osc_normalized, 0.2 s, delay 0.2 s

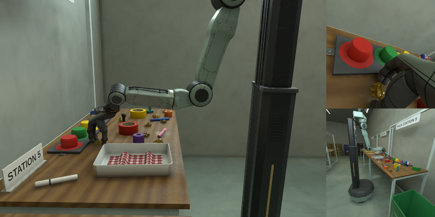R 625 80 863, 1 0 -100, 87 -50 1, 51, tips 20 21 149, 31 91 150, 8 91 150, -13 48 79. Base. Camera 151 1034 1246, 18 -96 -22, -98 -18 1

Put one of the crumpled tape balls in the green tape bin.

[0.001, 0.000, -0.008, -0.005, 0.000, 0.000, 0.13, 0.000, 0.000, 0.000, 0.000, 0.000, 0.000, 0.000, 0.000, 0.000, 0.000, 0.000, 0.000, 0.000, 0.000, 0.000]
